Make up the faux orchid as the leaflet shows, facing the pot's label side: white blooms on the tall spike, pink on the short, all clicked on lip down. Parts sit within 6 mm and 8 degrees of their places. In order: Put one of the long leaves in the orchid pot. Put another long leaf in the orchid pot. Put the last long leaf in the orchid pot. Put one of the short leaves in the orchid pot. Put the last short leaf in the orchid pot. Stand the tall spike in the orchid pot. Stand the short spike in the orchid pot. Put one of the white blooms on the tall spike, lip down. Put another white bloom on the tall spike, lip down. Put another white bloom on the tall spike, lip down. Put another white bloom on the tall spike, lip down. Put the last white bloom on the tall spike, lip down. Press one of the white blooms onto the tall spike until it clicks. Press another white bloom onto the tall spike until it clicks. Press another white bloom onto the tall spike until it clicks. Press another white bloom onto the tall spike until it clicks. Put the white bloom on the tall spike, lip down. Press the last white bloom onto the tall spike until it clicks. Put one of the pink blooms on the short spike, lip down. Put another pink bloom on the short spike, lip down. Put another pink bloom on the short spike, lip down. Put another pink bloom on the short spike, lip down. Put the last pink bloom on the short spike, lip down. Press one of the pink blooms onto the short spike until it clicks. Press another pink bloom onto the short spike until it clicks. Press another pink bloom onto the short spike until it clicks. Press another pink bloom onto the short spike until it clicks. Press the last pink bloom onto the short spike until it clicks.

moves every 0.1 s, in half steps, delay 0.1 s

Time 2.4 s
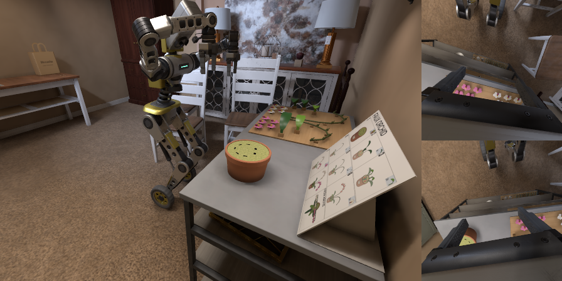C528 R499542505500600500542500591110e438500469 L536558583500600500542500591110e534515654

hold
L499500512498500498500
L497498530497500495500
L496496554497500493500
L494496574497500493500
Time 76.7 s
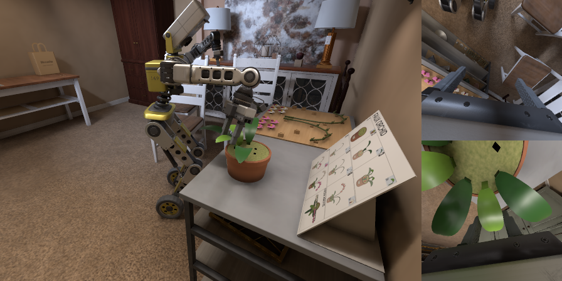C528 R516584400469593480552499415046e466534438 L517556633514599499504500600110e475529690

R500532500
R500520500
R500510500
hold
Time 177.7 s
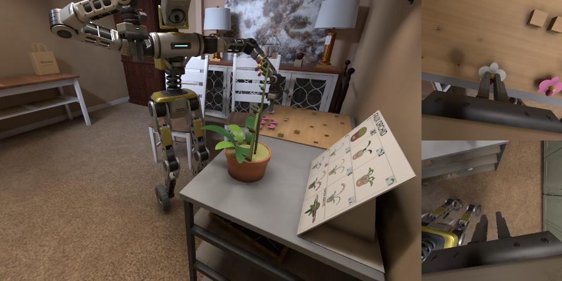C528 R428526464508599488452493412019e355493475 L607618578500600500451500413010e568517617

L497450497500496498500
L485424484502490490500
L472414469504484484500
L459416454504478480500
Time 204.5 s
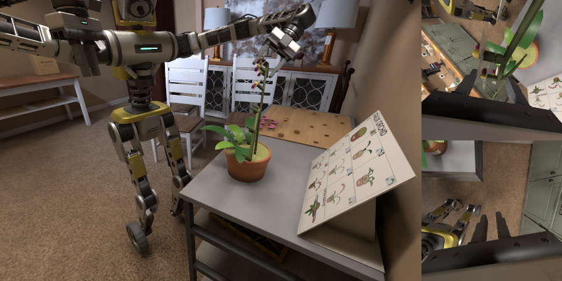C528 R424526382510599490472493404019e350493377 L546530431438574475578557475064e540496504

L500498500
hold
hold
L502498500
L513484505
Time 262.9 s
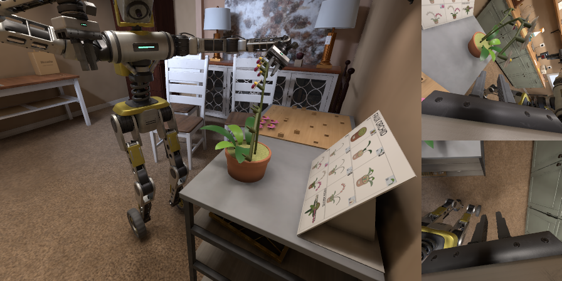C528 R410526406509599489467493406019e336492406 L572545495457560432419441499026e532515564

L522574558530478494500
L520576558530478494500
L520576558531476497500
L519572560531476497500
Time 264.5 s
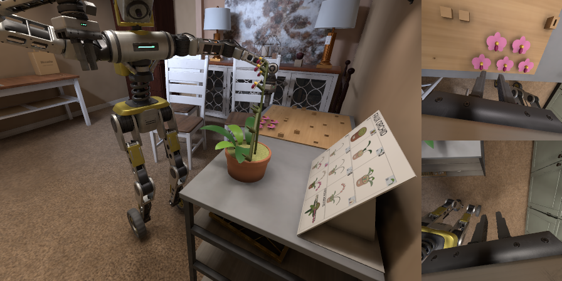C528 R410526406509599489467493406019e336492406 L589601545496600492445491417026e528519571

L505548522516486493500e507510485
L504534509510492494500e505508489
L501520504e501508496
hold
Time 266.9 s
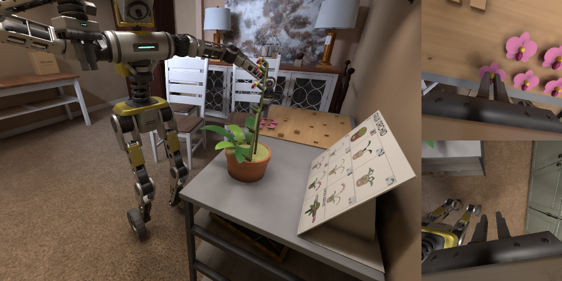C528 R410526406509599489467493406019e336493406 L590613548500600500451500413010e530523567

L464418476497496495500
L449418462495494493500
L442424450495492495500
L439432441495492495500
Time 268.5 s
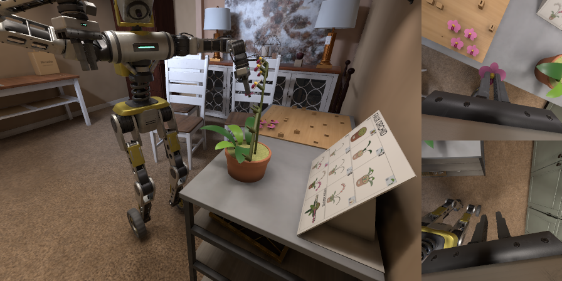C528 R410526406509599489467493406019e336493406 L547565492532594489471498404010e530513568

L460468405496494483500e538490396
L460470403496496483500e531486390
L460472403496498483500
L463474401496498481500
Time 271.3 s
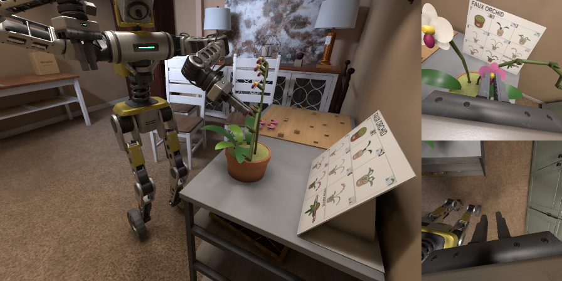C528 R410526406509599489467493406019e336493406 L532558399579557477471501404010e510513479

L511510496
L507506497
hold
hold
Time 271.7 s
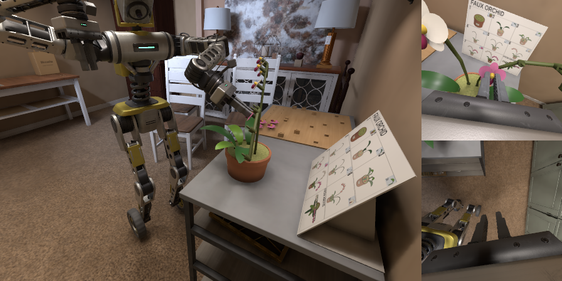C528 R410526406509599489467493406019e336493406 L533559398579557477471501404010e510514479

L500500500502500500516
hold
L500500500500500500500
hold
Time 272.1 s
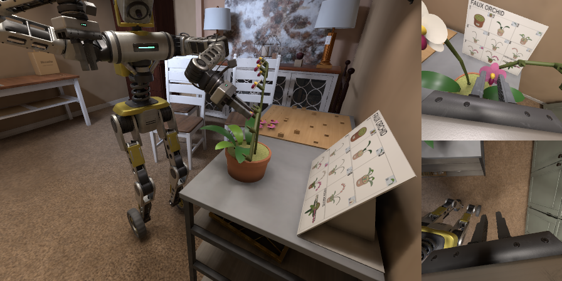C528 R410526406509599489467493406019e336493406 L533559398579557477471502404026e509514479

hold
hold
L480488506
L462476516
L450476540503502507500
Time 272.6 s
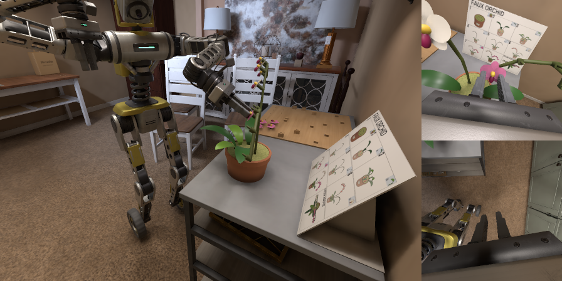C528 R410526406509599489467493406019e336493406 L529556400579557477471502404026e510512479

L453490565507502516500
L468512587510504521500
L484532599509504523500
L493544605509504523500e559506577
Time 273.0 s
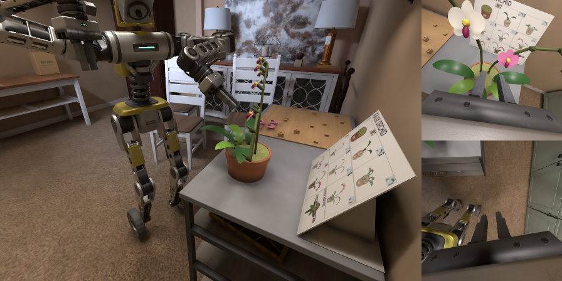C528 R410526406509599489467493406019e336493406 L522559420568570478467503406026e520511490

L497546604508504520500
L502548601508504520500
L506552602510504521500
L508552602510504521500
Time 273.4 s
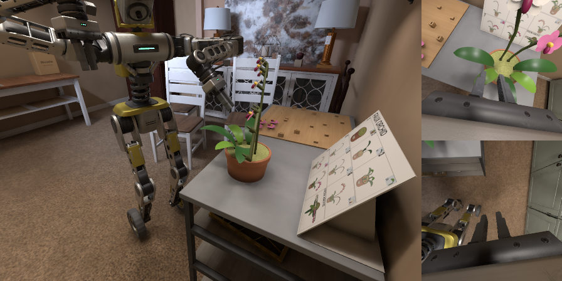C528 R410526406510599489467493406019e336493407 L522568438558579480464503407026e531514508

L510552601510504521500
L513550599508504520500
L515550598508504518500
L519548597508504518500e507506606
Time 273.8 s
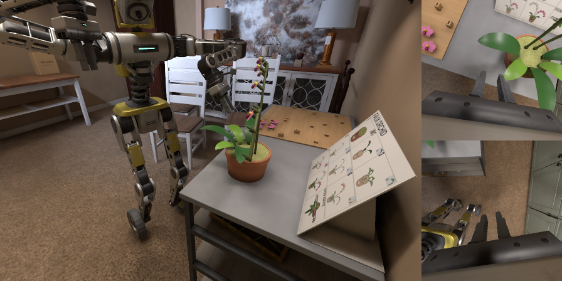C528 R410526406509599489467493406019e336493406 L525578460546587483460503408026e536518530

L526546596508504518500
L530544597508504518500
L536544596509502516500
L543540592507502516500
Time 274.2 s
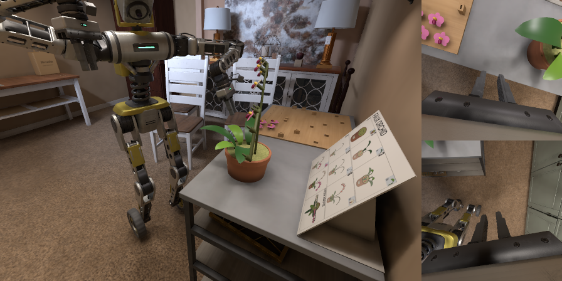C528 R410526406509599489467493406019e336493406 L531588480534593487457503410026e535519554

L550538587507504516500
L559534583507504516500
L566530578507502514500
L574528572507502514500
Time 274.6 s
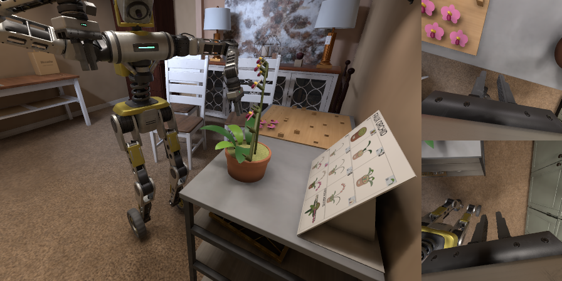C528 R410526406509599489467493406019e336493406 L546596500522597492455503411026e529518571

L582526565507502514500
L588526555507502516500
L586528546507504516500e512496482
L576532536507504516500e518502465
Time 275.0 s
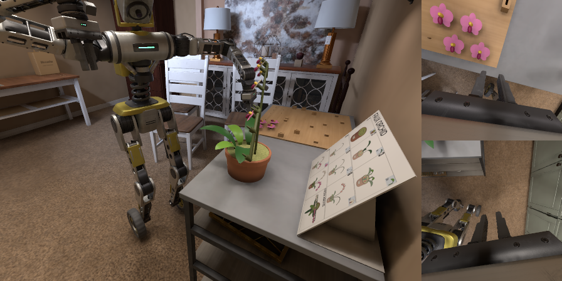C528 R410526406509599489467493406019e336493406 L564602511510599497453502412026e528517572

L562534524507504516500
L536538514505504513500
L517530506504502509500
L505516503
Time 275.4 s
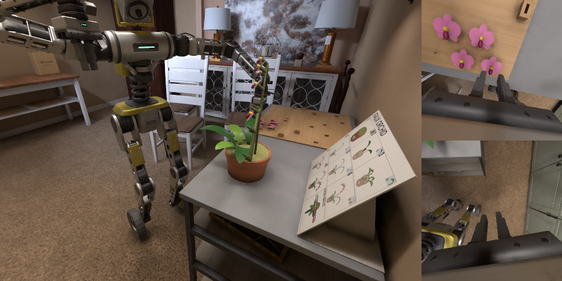C528 R410526406509599489467493406019e336493406 L571609514501600500451500413026e531520564

hold
L500500500500500500500
hold
hold
L500522500
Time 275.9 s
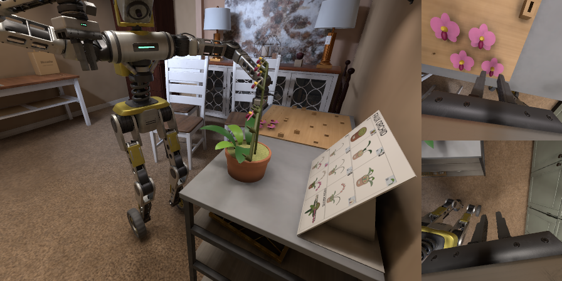C528 R410526406509599489467493406019e336493406 L571609514500600500451500413026e532520564

L500542500
L500546500
L500534500
L500520500
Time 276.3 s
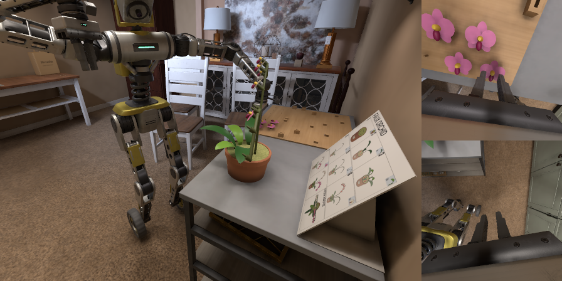C528 R410526406509599489467493406019e336493406 L571618514500600500451500413026e532523560

hold
hold
L500500500500502500474
hold
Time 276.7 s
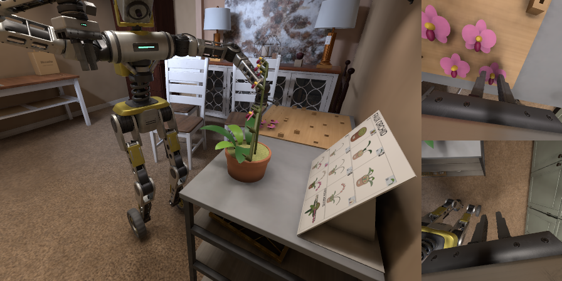C528 R410526406509599489467493406019e336493406 L571618514500600500451500413025e533524560

L500500500500500500500
hold
hold
hold
L500476500
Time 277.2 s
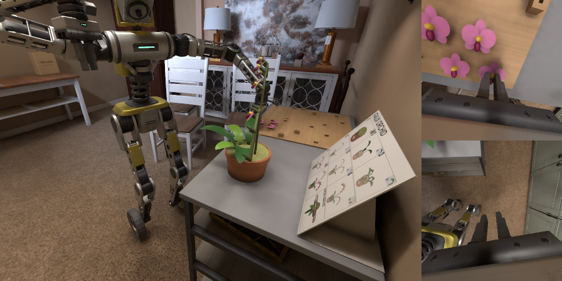C528 R410526406509599489467493406019e336493406 L571618514500600500451500413010e533524560

L498448498499498496500
L490422490499492487500
L480408479496488481500
L465408465492484474500
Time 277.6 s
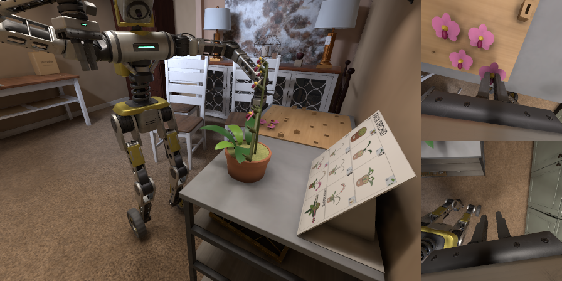C528 R410526406509599489467493406019e336493406 L569603511509600499455503411010e530518568

L450418456490482471500
L442426448489480469500
L439432443488478471500
L438434439488478471500
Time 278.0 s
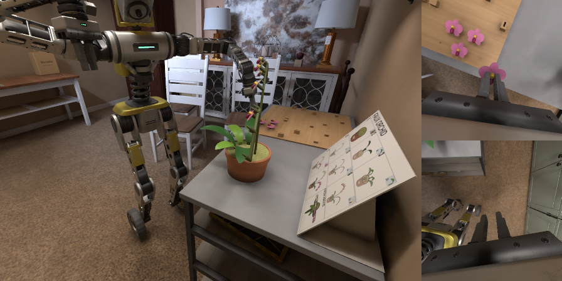C528 R410526406509599489467493406019e336493406 L555585500534594493471503404010e527516573

L439438435490478471500
L444440428492478472500e536492422
L450442421494478472500e542486397
L458444415496478472500
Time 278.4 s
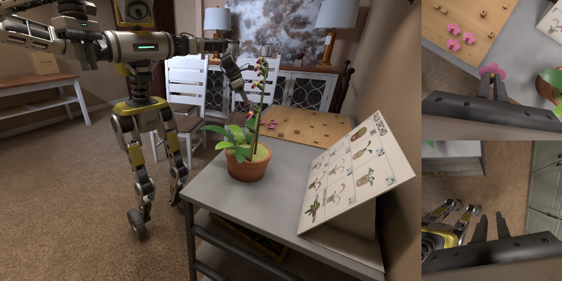C528 R410526406509599489467493406019e336492406 L545573486552585494485502401010e534514558

L465450410498478473500
L479456403500478473500
L490462399502480474500e495468349
L501466396503484476500e476442353
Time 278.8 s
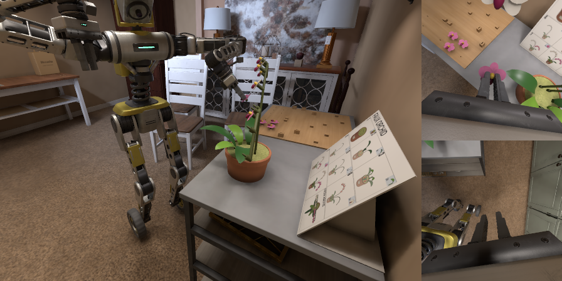C528 R410526406509599489467493406019e336492406 L540564466568573503502503400010e536511527

L513470398503486476500e462440368
L521480408503488478500e459466392
L526488422502490482500
L522494446499494485500
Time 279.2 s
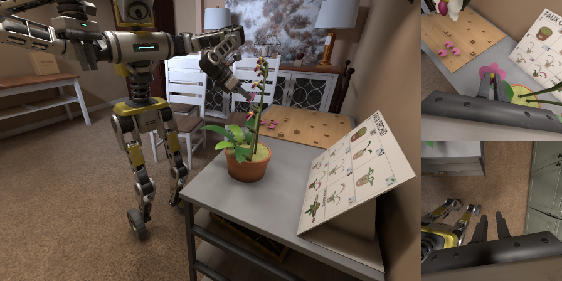C528 R410526406509599489467493406019e336493406 L544559445579560513513504401010e528503503

L515498469498498489500
L507500487
hold
hold
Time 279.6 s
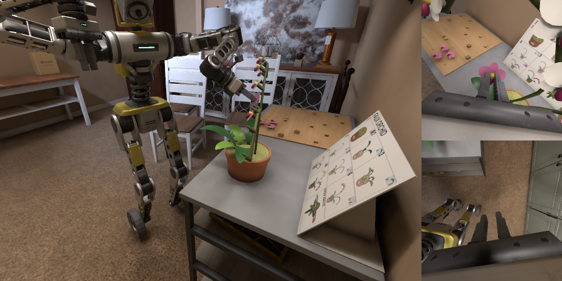C528 R410526406509599489467493406019e336493406 L545558442581557513514503401010e526504499

hold
hold
L500502500
hold
L502502500
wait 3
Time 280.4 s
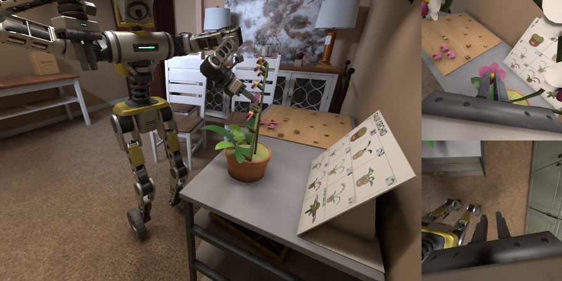C528 R410526406509599489467493406019e336493406 L546559442581558513514503401010e526504499

B500500496
B500500484
B500500468
R498500500 L497500497 B500500453
R496500499 B500500441
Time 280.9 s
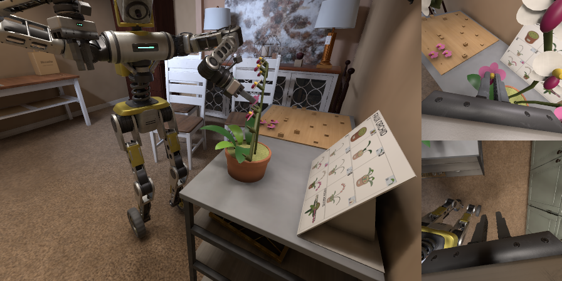C528 R401526407508599488459493409019e327493413 L539559431581558506505503400010e524504489

L497500497 B500500434
B500500431
B500500432
B500500439
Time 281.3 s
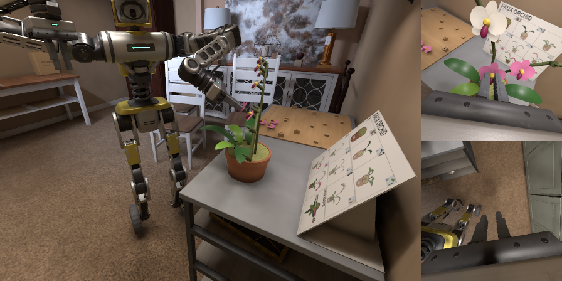C528 R383526410506599487444493418019e310493432 L523559410581558492488503401010e518504467

B500500450
L502500500 B500500464
R502500500 L504500501 B500500480
B504500491
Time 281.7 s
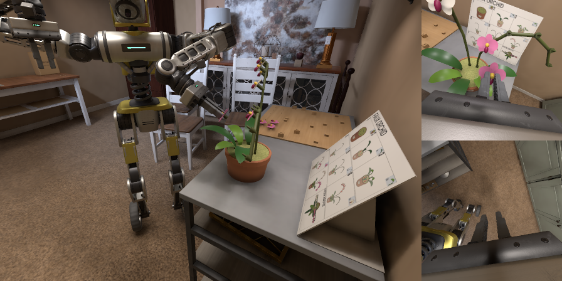C528 R370526415505599486433493426019e301493445 L508559396579558481474503403010e512504455

R504500499 L503500503 B515500490
B528500484
B532499481
R499502496 B522499487
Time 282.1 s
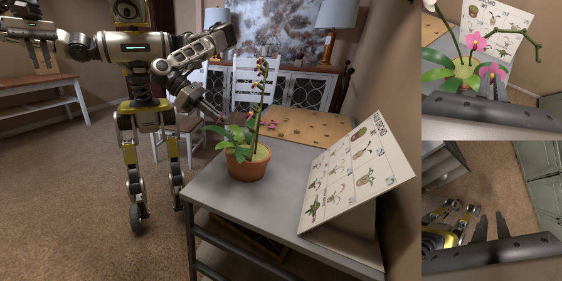C528 R369526410504599486430493429019e302493440 L507559385579558477471503404010e513504443

hold
hold
hold
hold
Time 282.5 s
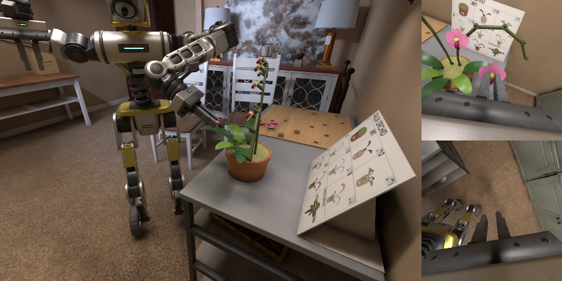C528 R368526407504599486429493430019e302493439 L506559381578558476469503405010e513504440

hold
hold
hold
hold
